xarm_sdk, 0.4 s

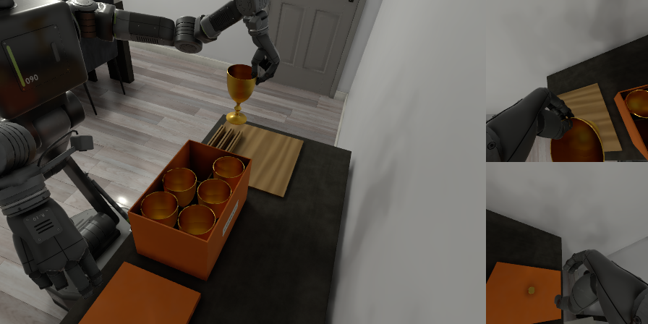R 579 -370 334, 0 0 -100, 94 -33 0, 52, tips 15 14 124, 24 80 125, 6 80 125, -10 40 66, -22 39 60. L 580 325 378, -27 -17 -95, -87 -38 32, 0, tips 12 -41 124, 21 -52 125, 3 -53 124, -9 -40 59, -20 -38 54. Base. Camera 887 -503 826, -27 69 -67, 90 43 9
right.set_servo_cartesian([579.5, -370.1, 334.5, 179.9, 0.0, 70.8])
right.set_gripper_position(458)
right.move_thumb(15.3, 13.5, 124.3)
right.move_index(23.6, 80.0, 125.4)
right.move_middle(6.1, 80.5, 125.2)
right.move_ring(-9.7, 40.0, 66.3)
right.move_little(-21.5, 39.0, 59.7)
left.set_servo_cartesian([580.0, 324.7, 378.1, 161.4, -2.2, -65.5])
left.set_gripper_position(0)
left.move_thumb(11.8, -40.8, 123.7)
left.move_index(21.4, -51.6, 125.4)
left.move_middle(2.7, -53.0, 123.6)
left.move_ring(-9.4, -40.1, 59.4)
left.move_little(-19.9, -37.8, 54.0)
base.move(0.0, 0.0, 0.0)

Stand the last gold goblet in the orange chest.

right.set_servo_cartesian([579.4, -370.2, 334.5, 179.8, 0.0, 70.8])
right.move_thumb(15.3, 13.9, 124.3)
right.move_index(23.7, 79.3, 125.4)
right.move_middle(6.0, 80.1, 125.3)
right.move_ring(-9.7, 40.8, 66.3)
right.move_little(-20.5, 39.0, 59.7)
left.set_servo_cartesian([565.3, 257.9, 378.8, 161.4, -2.8, -83.4])
left.move_thumb(19.6, -68.1, 110.7)
left.move_index(19.7, -37.4, 119.6)
left.move_middle(5.4, -41.8, 118.2)
left.move_ring(-9.6, -40.4, 59.0)
left.move_little(-19.2, -37.7, 54.0)
